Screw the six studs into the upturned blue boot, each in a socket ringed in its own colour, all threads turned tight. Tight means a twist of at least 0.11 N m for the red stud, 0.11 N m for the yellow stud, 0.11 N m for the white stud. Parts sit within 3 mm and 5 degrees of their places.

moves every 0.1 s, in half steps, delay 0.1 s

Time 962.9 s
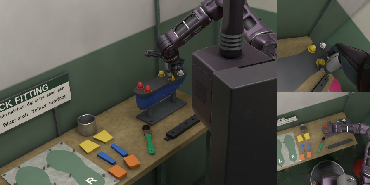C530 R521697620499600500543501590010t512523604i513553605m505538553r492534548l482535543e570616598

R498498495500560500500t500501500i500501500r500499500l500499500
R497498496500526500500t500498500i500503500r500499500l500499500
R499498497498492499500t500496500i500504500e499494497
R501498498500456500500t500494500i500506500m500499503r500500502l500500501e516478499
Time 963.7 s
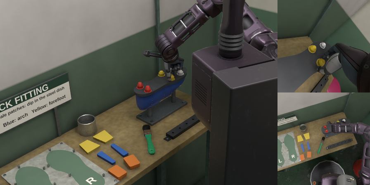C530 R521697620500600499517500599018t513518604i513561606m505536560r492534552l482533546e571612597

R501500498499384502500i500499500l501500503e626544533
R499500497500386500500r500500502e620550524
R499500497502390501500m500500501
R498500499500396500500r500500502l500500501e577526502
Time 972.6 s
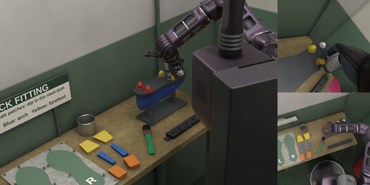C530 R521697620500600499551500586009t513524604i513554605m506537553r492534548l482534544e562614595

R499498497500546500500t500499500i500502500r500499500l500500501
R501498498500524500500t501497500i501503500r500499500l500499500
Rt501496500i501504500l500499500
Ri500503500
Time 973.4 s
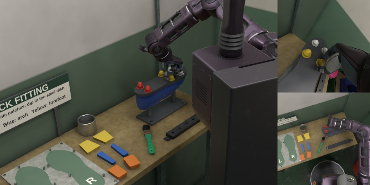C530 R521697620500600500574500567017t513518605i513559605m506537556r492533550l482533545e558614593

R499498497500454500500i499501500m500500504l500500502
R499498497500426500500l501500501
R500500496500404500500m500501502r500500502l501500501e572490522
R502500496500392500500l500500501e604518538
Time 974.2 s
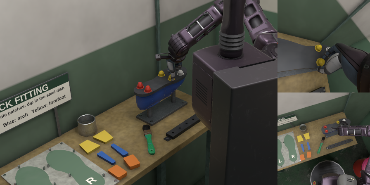C530 R521697620500600499477501597018t513518605i513561605m506537562r492533555l482532549e584617601

R500500496500396500500e577524502
R501502498497402501500e555512498
R500500500497412501500
R497500501499426502500e508496497
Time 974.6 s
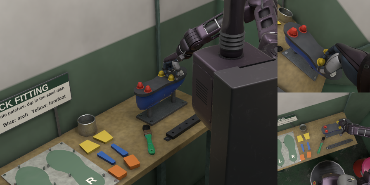C530 R521697619501600499414501550018t513518605i512561605m506537562r492533555l482532549e600620602

R496500500502436501500
R497500501502434501500
R500500500500426500500
R501500498500414500500
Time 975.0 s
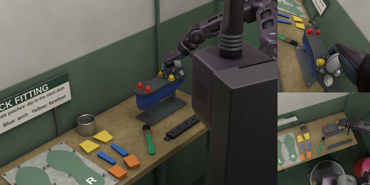C530 R521697620501600500400501506018t513518605i513561605m506537562r492533555l482532549e603630603

R500498496500406500500
R498498495499400502500e445548508
R496498496499402502500t500505500i500495500
R497500496501422503500
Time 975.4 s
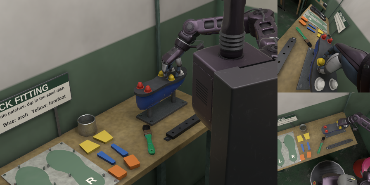C530 R521697620500600499417500445018t513518605i513561605m506537562r492533555l482532549e593641604

R500500496502450501500t500505500i500495500
R502498496501486498500t499504500i500495500
R501498498501516498500t499502500i500495500
R499500497501552498500t501504499i501496499e547482499
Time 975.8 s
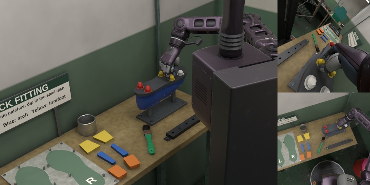C530 R521697620499600499436499423011t513523605i512556606m506537562r492533555l482532549e588643605

R499500497501580498500t502508497i502492497m500500498r500501498l500501499
R501500498501596498500t502512496i502489496m500500497r500500497l501500498
R501500498502600501500t502511497l501500498e555448492
R499498497502594501500i501488497m500500497r500500498l501500498
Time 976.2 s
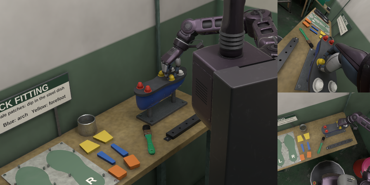C530 R521697620501600500408501461008t512525604i513555605m506537561r492534553l482533548e599638604

R499498497502582501500r500500498l500500498
R498498499499572502500m500500497r500500498l500500498
R502500496499564502500r500500498l500500498e480440490
R500500496498564499500e496490498
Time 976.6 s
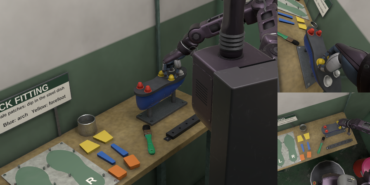C530 R521697620500600500402500518008t513524604i513554605m506537557r492533551l482533546e601623602

R500500496499580497500m500500498r500500498l500501498
R501500498500596500500
R500500500502606501500
R499500497502610501500m500500498r499501499l500501499e438514507
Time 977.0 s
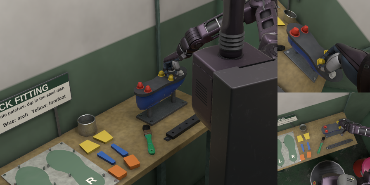C530 R521697620500600499431501572008t513525604i513555605m506537555r492533549l482534544e598625603

R499500497501614498500e411484500
R499500497501616498500e382454486
R499500497501616498500e372438470
R499500497501614498500m500501499r500501499l500501500e376448461
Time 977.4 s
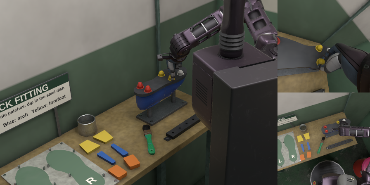C530 R521697620500600499491501600008t513524604i513554605m506537553r491534548l482534543e584622602

R499498497500608500500e388462456
R499498497500592500500t501507498i501493498e410478460
R499498497500568500500t500501500i500499500m500499501r500499501l500499500
R499498497500536500500t500499500i500502500
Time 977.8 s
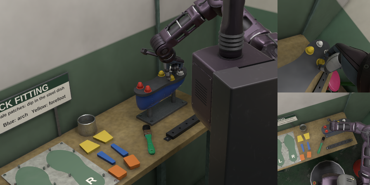C530 R521697620500600500560500580009t513524604i513554605m506538552r491535547l482535543e562614594

R502498496500500500500t500496500i500504500
R502498496500468500500t501495500i500506500m500500501r500500501l501500501
R499498497500436500500t500495500m500499505r500499502l501498502e530474503
R499500497500410500500t500497500m500500505r500501504l501499504e556482514
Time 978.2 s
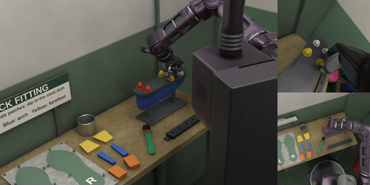C530 R521697620500600500565500576015t513520604i513558606m506537553r492534548l482534543e560613594

R499500497500394500500t500499500m499500505r500500504l500499503e588502530
R502500496500388500500m499500505r500499503e611522537
R501500498499386502500r500499502l500500501e626546538
R499500497499386502500r500500502l500500501e628556530
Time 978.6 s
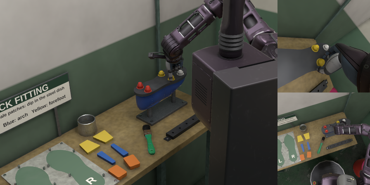C530 R521697620500600500503500600018t513518604i513561606m505536560r492533553l482533547e575613598

R501500498500388500500i500499500l500500501
R501500498500394500500l500500501e585530504
R499500497499402502500r500500501l501500501e564526501
R498500499499408502500l501500501
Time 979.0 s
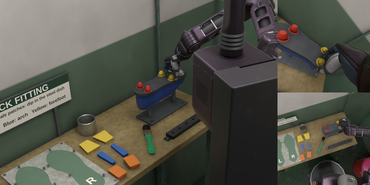C530 R521697619501600500433501574018t513518604i513561606m505536562r492533554l482533548e596620602

R498500499499422502500l500500501e508494497
R496500500502432501500l500500501e513518502
R496500500502434501500i500499499l500500501e527570509
R501500498500426500500
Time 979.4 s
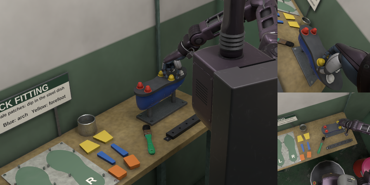C530 R520697620500600500402500522018t513518604i513561606m505536562r492533555l482533549e602627602

R504500497500418500500
R500498496500412500500t500502500i500499500
R496498496501422503500t500505500i500491501
R496498496501444503500
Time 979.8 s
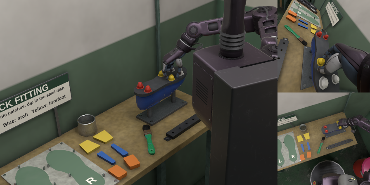C530 R521697620501600499406500467017t513519604i513560605m505536562r492533555l482533550e600640604

R497498496502470501500t500504500i500495500
R501500498501488498500t500504500i500499499
R501500498t500501500i501494499
R499500497500500500500t500505499i502489498m500500499r500501499l500500499
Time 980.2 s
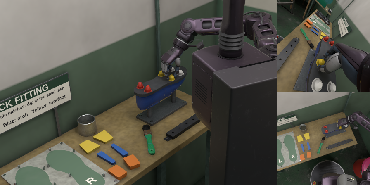C530 R521697620500600500414500449010t513523605i512555606m505536562r492533555l482533550e597642604

Rt500509498i502484496m500500497r500500498l501500498
R501500498500504500500t501514495i503481493r500500497
R501500498500514500500t502521492i504477490m500500497l501500498
R501500498501532498500i505476490m500500497r500500498l500500498e523482498
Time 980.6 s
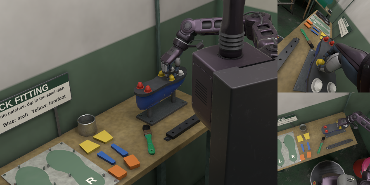C530 R520697620500600499413499451008t513524604i513553606m505536559r492533553l483533548e598642604

R501500498501558498500i504477490r500500498l500500498
R503500499501578498500m500500497r500500498l500500498
R503500499502584501500r500500498e526438493
R501500498502578501500m500500498r500500498l500501498
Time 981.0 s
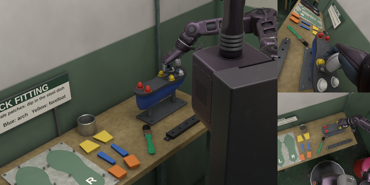C530 R520697620500600500402500483008t512524604i513553606m505537557r492533551l482533546e603637603

R502500496500574500500m500500498r500501498e495438493
R502500496498574499500e497476496
R502500496498582499500
R502500496500590500500t504520493m500501499r499501499l500501499
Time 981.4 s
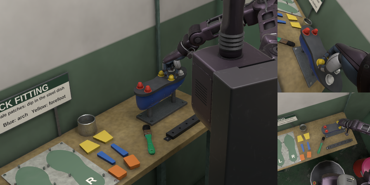C530 R520697620500600499408501540008t512524604i513553606m505537554r492534548l482534544e603627602

R502500496503594499500
R502500496503586499500
R502500496502566501500
R502498496500548500500t506520493r500501499
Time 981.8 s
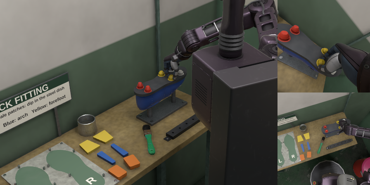C530 R520697620500600500442500581008t511524604i513553606m505538553r491535548l482535543e599630603

R502498496501538498500e468496502
R502498496501534498500e469484500
R502498496500526500500
R502498496500518500500t509520493r500501500e479488498
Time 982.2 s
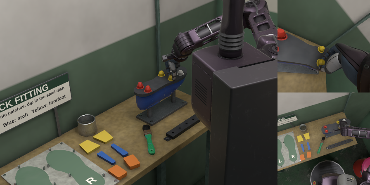C530 R520697620500600500469500595008t509524604i513552606m505538553r491536547l482535543e592629604

R504498497500514500500
R504498497501514498500e481484497
R499498497500500500500t511520493e500500500
hold
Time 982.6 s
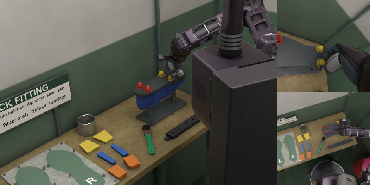C530 R520697620499600500477500597008t508524604i514552605m505538553r491536547l482535543e589628604

R502498496t513521492i503479491
hold
hold
R497498496500510500500e487486498
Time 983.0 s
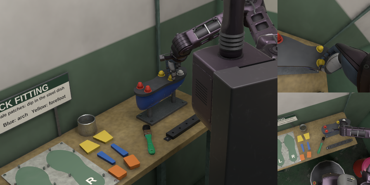C530 R520697620499600500474500597008t509524604i516552606m505538553r491536547l482535543e591628604

R497498496500520500500t512521492i501478490e473476496
R497498496500526500500e465472494
R498498495500524500500t514521492i501478490e468474493
R497498496500516500500
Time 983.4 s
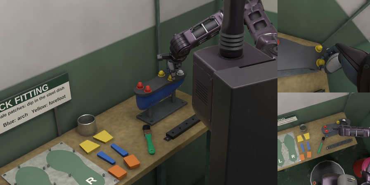C530 R520697620499600500486500599007t509524603i517551606m505538553r491536547l482535543e585624603

hold
Ri502479491
hold
R500498496
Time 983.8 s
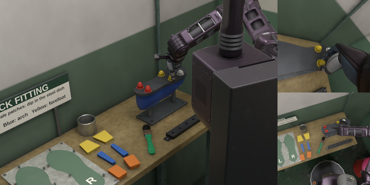C530 R520697620499600500491500600007t508524603i517551605m505538553r491536547l482535543e584623603

Rt508511498i498488496
R496498496501496498500t498500500i498499500
R496498496500494500500t498498500i498502500
Rt500496500i499504500
